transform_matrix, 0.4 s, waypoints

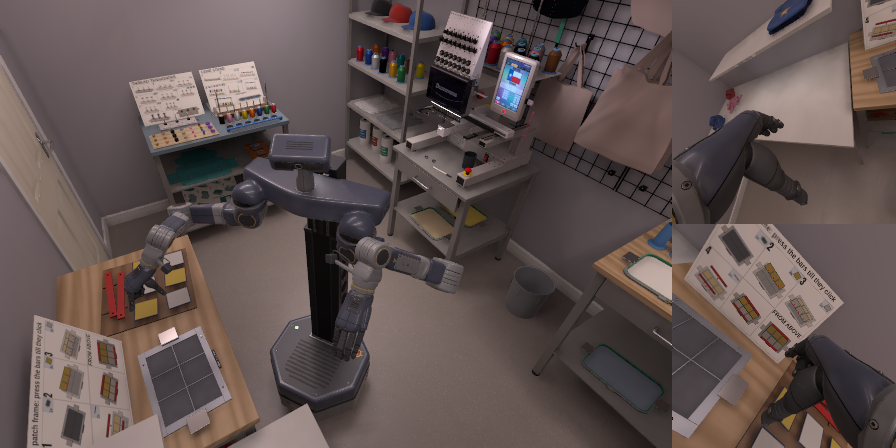R 487 -369 194, 1 0 -100, 90 -43 1, 65, tips 15 -9 124, 15 98 126, 6 44 74, -10 40 66, -21 39 60. L 408 323 343, 0 0 -100, -100 0 0, 96, tips 15 12 123, 21 -106 124, 4 -106 125, -12 -107 122, -28 -104 102. Base. Camera 922 538 1203, -68 -33 -65, -43 90 0
right matrix: 0.431 0.902 0.011 0.487 0.902 -0.431 -0.004 -0.369 0.001 0.011 -1.000 0.194; gripper: 0.065; thumb: 0.015 -0.009 0.124; index: 0.015 0.098 0.126; middle: 0.006 0.044 0.074; ring: -0.010 0.040 0.066; little: -0.021 0.039 0.060
left matrix: 0.000 -1.000 -0.002 0.408 -1.000 0.000 -0.001 0.323 0.001 0.002 -1.000 0.343; gripper: 0.096; thumb: 0.015 0.012 0.123; index: 0.021 -0.106 0.124; middle: 0.004 -0.106 0.125; ring: -0.012 -0.107 0.122; little: -0.028 -0.104 0.102
base: 0.000 0.000 0.000

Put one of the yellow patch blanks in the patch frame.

right matrix: 0.638 0.770 0.017 0.441 0.770 -0.638 -0.015 -0.483 -0.001 0.022 -1.000 0.085; gripper: 0.064; thumb: 0.015 -0.008 0.124; index: 0.015 0.103 0.125; middle: 0.006 0.044 0.075; ring: -0.010 0.040 0.065
left matrix: 0.000 -1.000 -0.001 0.409 -1.000 0.000 -0.001 0.323 0.001 0.001 -1.000 0.343
